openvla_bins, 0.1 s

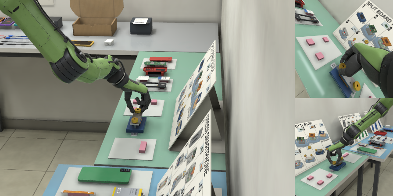R -35 40 1859, 7 90 43, 94 -20 28, 20, tips 15 26 124, 24 60 126, 6 61 126, -10 40 66. Base. Camera 869, -2 -91 -42

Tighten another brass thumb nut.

129 128 128 128 141 138 5 128 131 127 128 127 128 128 127 127 128 128 128 128 128 128
